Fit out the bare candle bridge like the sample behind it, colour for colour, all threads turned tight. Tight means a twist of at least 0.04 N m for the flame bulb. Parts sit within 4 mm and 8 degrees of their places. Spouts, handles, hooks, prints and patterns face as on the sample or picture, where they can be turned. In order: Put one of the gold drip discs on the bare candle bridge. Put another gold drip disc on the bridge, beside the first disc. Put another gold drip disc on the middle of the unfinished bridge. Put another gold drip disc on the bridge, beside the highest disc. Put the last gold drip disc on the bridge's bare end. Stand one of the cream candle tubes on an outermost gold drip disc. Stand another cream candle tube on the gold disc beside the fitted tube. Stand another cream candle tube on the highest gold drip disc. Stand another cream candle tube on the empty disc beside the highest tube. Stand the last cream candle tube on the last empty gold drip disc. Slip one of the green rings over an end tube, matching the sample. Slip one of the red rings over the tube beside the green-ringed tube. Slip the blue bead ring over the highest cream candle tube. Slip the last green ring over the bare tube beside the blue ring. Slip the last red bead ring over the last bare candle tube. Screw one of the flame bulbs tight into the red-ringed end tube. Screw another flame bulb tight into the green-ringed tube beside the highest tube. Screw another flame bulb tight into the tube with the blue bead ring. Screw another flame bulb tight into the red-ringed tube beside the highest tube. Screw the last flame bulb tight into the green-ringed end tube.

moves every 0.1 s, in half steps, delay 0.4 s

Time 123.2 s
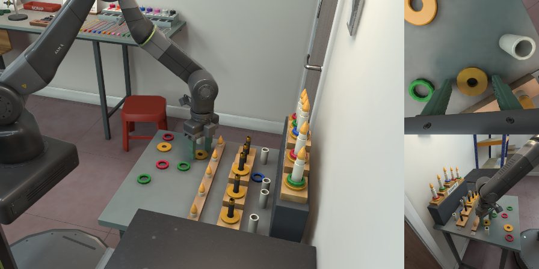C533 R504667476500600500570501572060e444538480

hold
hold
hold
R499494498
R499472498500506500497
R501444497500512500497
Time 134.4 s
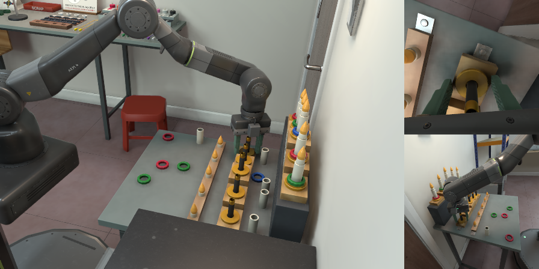C533 R541663476499600500598501519057e461559479

R521450488491448495500
R532462483487428495500
R542472478485420492500
R544486477489424490500
R539496479490430489500
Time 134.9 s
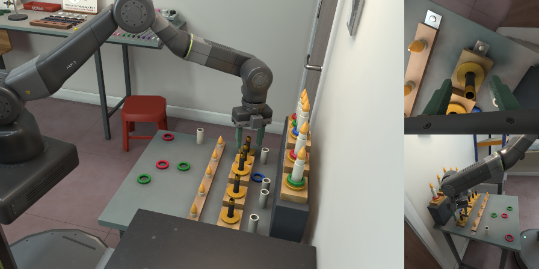C533 R543655475501600498595499531057e459555479

R529502486494448492500
R511502495496476495500
R501500497
hold
R497498499
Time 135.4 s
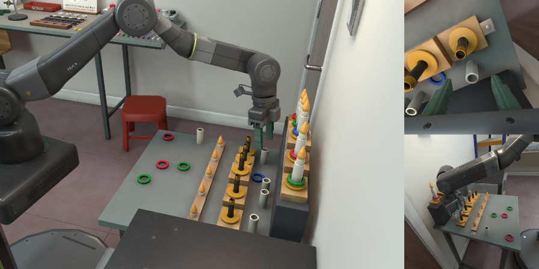C533 R554650470514599492550500586057e460557478

R497514499500500500476
R497544499
R497558499
R497546499
R497526499502500499500
hold
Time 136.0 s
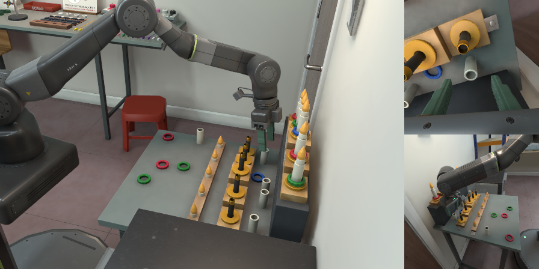C533 R555652470515598491548500588057e460558478

R497500499
hold
hold
hold
hold
